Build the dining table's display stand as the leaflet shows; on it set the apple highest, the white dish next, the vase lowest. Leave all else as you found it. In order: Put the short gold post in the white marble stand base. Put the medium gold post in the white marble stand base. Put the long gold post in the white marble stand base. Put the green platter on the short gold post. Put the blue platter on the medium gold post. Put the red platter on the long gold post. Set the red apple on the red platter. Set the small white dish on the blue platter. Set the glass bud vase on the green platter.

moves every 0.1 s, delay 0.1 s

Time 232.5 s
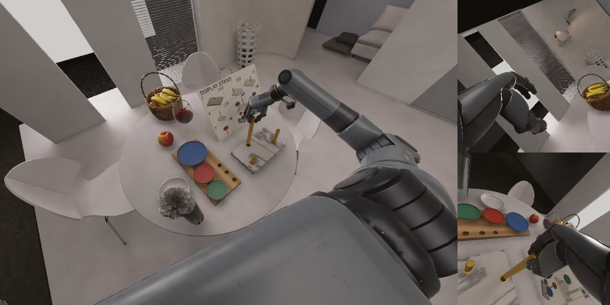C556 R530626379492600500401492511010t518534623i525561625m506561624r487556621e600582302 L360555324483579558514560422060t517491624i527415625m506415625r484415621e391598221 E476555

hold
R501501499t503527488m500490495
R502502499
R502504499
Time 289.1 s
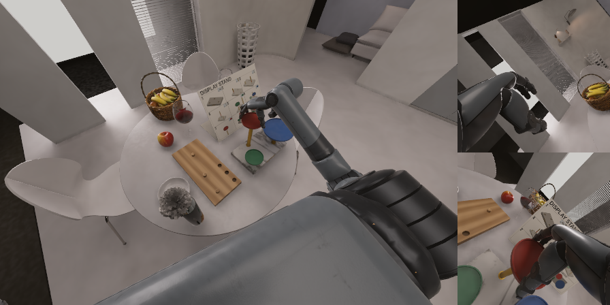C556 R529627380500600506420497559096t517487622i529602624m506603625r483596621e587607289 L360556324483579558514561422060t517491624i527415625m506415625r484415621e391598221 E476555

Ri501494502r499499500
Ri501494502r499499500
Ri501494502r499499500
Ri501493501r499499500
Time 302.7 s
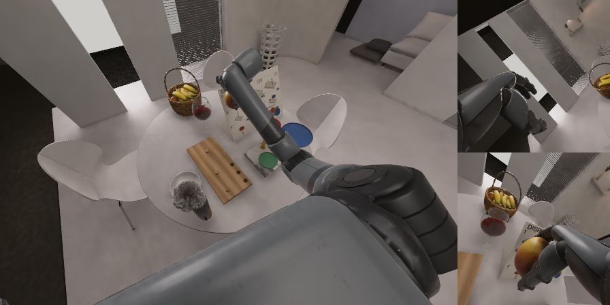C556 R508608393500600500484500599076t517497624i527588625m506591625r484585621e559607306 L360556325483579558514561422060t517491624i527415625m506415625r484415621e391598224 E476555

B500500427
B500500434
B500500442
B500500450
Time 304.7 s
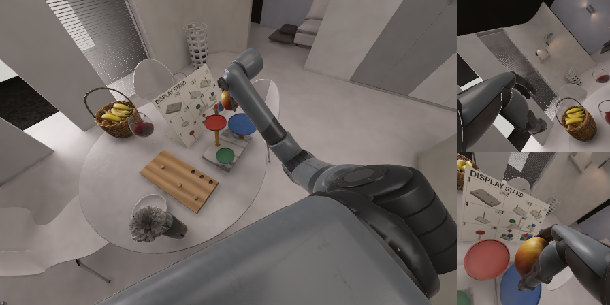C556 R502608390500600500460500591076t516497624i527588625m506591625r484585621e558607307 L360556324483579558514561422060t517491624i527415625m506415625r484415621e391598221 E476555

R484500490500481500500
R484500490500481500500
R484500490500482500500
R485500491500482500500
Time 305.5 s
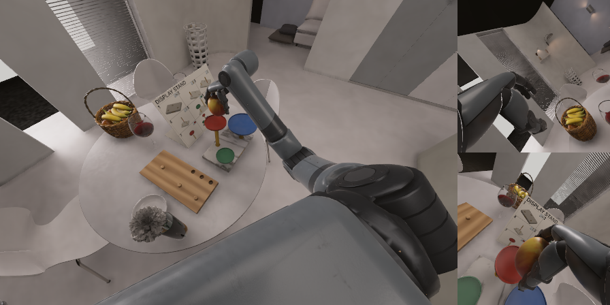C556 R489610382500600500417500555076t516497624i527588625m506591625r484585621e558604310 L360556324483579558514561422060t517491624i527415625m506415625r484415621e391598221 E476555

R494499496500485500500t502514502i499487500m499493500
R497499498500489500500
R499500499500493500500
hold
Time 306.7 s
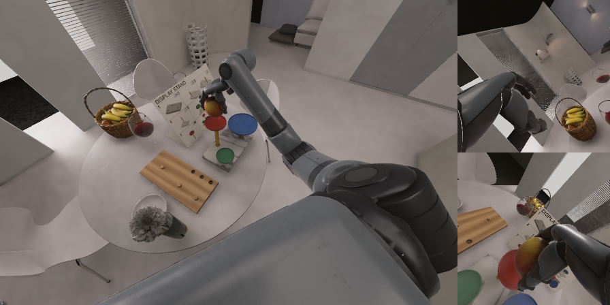C556 R487610381500600500407500536076t517497624i527588625m506590625r484585621e557603312 L360556324483579558514561422060t517491624i527415625m506415625r484415621e391598221 E476555

R500511499
R499514500
R499516500
R500516499
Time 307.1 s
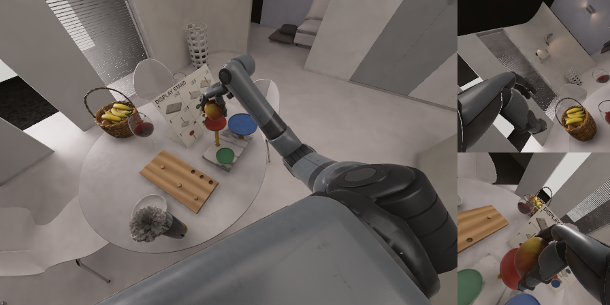C556 R486615381500600500407500536076t517497624i527588625m506590625r484585621e558605310 L360556324483579558514561422060t517491624i527415625m506415625r484415621e391598221 E476555

R500514499
R500510499
R500506500t500514502i500487500m499494500
R500504500
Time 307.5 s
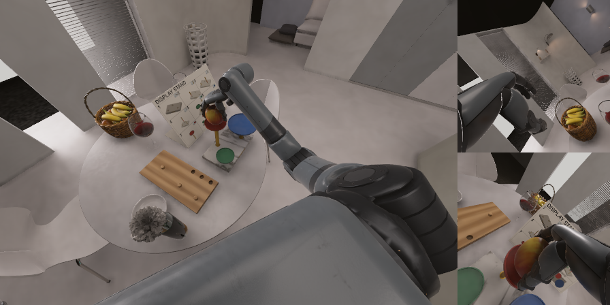C556 R486621380500600500407500536076t517497624i527588625m506590625r484585621e558606308 L360556324483579558514561422060t517491624i527415625m506415625r484415621e391598221 E476555

R500502500
R500501499t500510502i500491501m499495500
Rt500503501i500497500m500498500
R500498499t501500500i500501500m500501500r500501500
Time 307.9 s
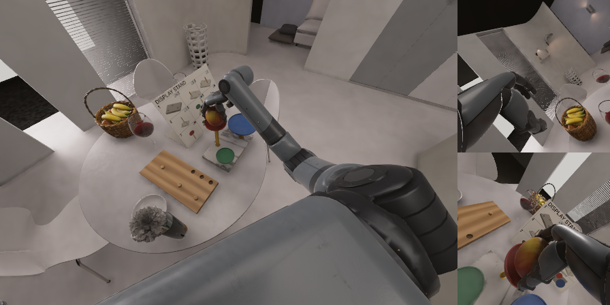C556 R486623380500600500407500536077t516495624i527588625m506590625r484585621e558606308 L360556324483579558514561422060t517491624i527415625m506415625r484415621e391598221 E476555

Rt501501500i500501500r500502500
Rt501501500i500501500m500502500r500503500
Rt500499500i500502500m500502500r500503500
R501498500t500495499i501507500m500508500r499507500
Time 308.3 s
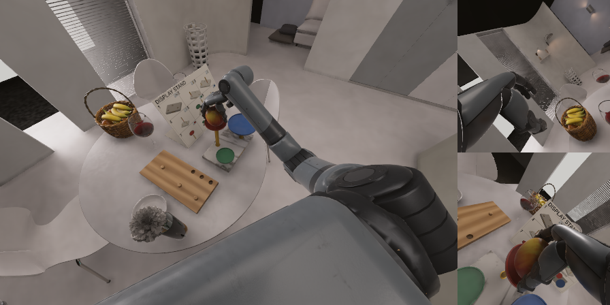C556 R486622380500600500407500536081t517494624i528590625m506593625r484587621e558606308 L360556324483579558514561422060t517491624i527415625m506415625r484415621e391598221 E476555

R501495500t500486495i502516498m500515499r499514500
R500491500m500512499r499515500
R500484500499500500500t500494497i501507499
R500477500t500501501i500502500r499506500
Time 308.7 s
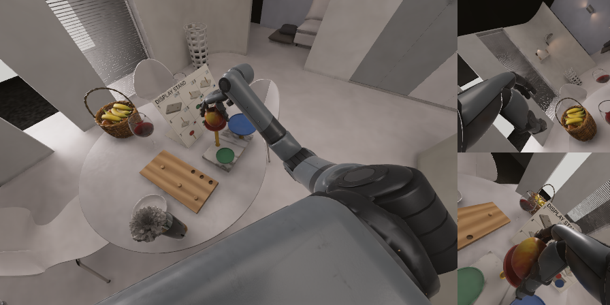C556 R486619380500600500407500536096t517482620i529606623m506606625r482602621e558605309 L360556324483579558514561422060t517491624i527415625m506415625r484415621e391598221 E476555

R500472500t500505502r500504500
R500472499
R501475500
R501481500t500502501
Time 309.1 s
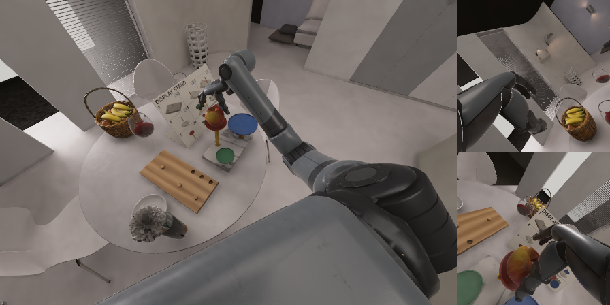C556 R486608380500600500407500536096t517486621i529606623m506607625r482607621e557601314 L360556324483579558514561422060t517491624i527415625m506415625r484415621e391598221 E476555

R500488500
R500494500
hold
hold
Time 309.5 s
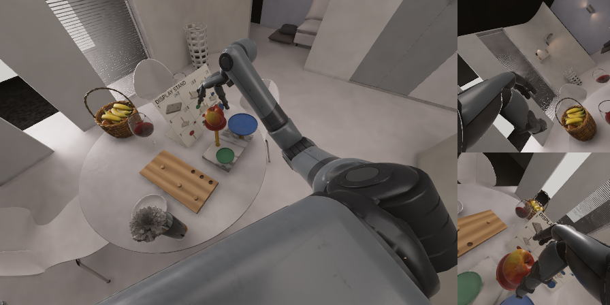C556 R487603381500600500407500536096t517487622i529606623m506607625r482607621e557600315 L360556324483579558514561422060t517491624i527415625m506415625r484415621e391598221 E476555

hold
hold
hold
R496499495t500501500r500498500
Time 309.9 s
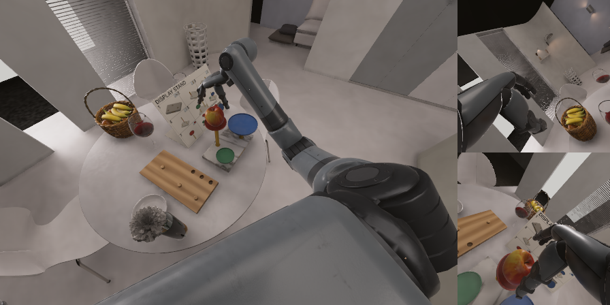C556 R487603381500600500407500536096t517487622i529606623m506607625r482607621e557600315 L360556324483579558514561422060t517491624i527415625m506415625r484415621e391598221 E476555

R492498489t500505501i500497501m500499500r501494500
R486499479499498501500t500501501i500498501m500498500r500498500
R480502469498496502500t500505501i499493501m500492500r501494500
R476508463496494503500t500509501i499491501m500488500r501491500
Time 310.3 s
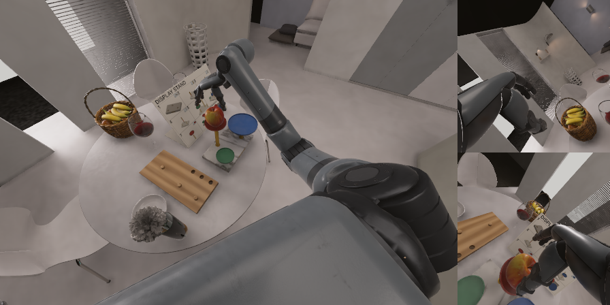C556 R482603374499600499406499534096t517490623i529604624m506605625r482603621e555603312 L360556324483579558514561422060t517491624i527415625m506415625r484415621e391598221 E476555

R475514460494492505500t500511501i499489500m500488500r501488500e491517483
R476518460494491507500t500513500i499492499m500488500r501488500
R477521459495490508500t500511500i499493499m500488500r501488500
R479523460497491509500t499512500i499490500m500488500r501489500
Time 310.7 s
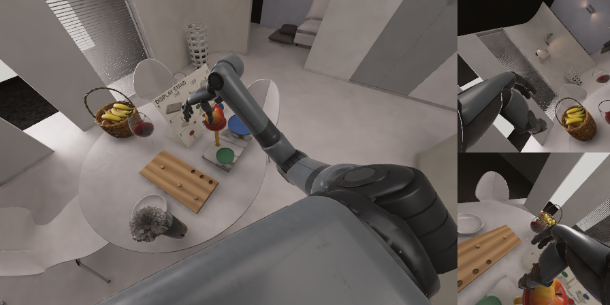C556 R471609356491599491403494523070t517504624i528591625m506590625r484589621e553610304 L360555324483579558514561422060t517491624i527415625m506415625r484415621e391598221 E476555

R480525459498491510500t499507500i499489500m500489500r501494500
R481527460500492511500t500509500i499489500m500495500r500495500
R482528461501492512500t500510500i499489500m500494500r501493500
R483530461501492513500t500510500i500495500m500495500r501490500
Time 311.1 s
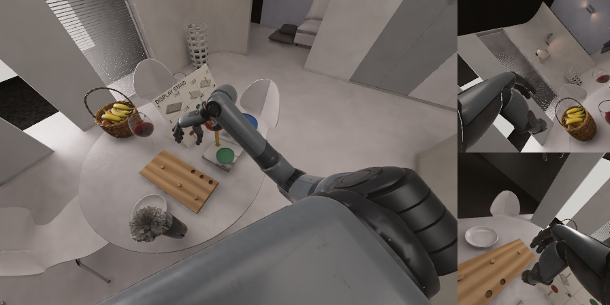C556 R461620339478597488403479510047t517514624i526578625m506579625r484580621e555618289 L360555324483579558514561422060t517491624i527415625m506415625r484415621e391598221 E476555

R484531462502492513500t500510500i499494500m500493500r501494500
R484532461504493514500t500505500i499494500m500495500r500495500e507511458
R485533461505494515500t500504500m500495500r500495500e508508458
R486534462505494515500t500503500i500495500m500495500r500495500e509505462
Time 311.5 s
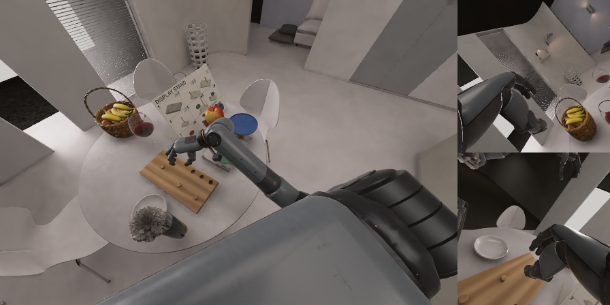C556 R453634322460591489409459498030t517524624i526570625m506571625r485571621e559623272 L360555324483579558514561422060t517491624i527415625m506415625r484415621e391598221 E476555

R487535463504494514500t500501500m500499500r500496500e508503468
R487534465504496511500t501507498i500495498m500498499e507501476
R487533468503497508500t500501500i500499500m500498500e511499490
R489530472501498505500t500503500i500498500m500498500e509499496
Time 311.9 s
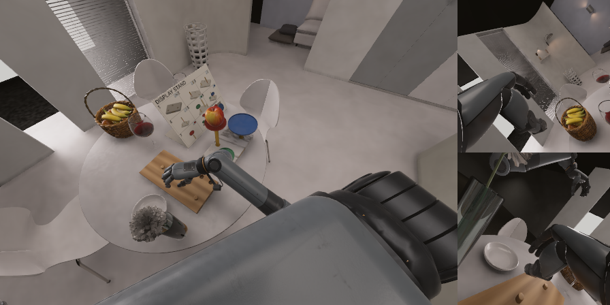C556 R446648306444582491418443489021t517529623i525565624m506568624r486567621e562624262 L360556324483579558514561422060t517491624i527415625m506415625r484415621e391598221 E476555

R492525478t500505499i500497500m500498500
R495517485t500499500i500501500m500499500
R497510492
R499504497501500500500
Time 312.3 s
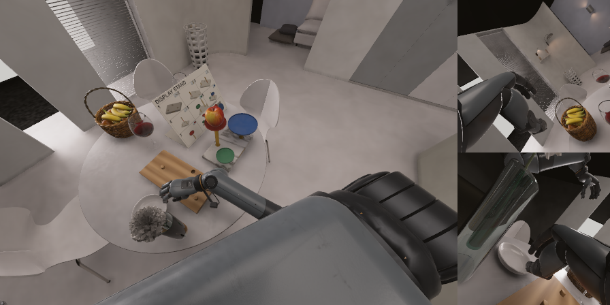C556 R443658297442581491420441488018t517531623i525564624m506566624r486567621e563624259 L360555324483579558514561422060t517491624i527415625m506415625r484415621e391598221 E476555

hold
R500500500
R500500500
hold
hold
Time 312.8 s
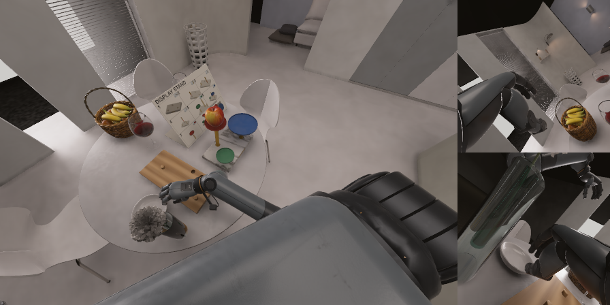C556 R443658297442581491420441487021t517528623i525566625m506566624r486567621e563624259 L360555324483579558514561422060t517491624i527415625m506415625r484415621e391598221 E476555

R498503500
R496508499
R492514498499500500500
R489518497e493500509
R488520497e495500515
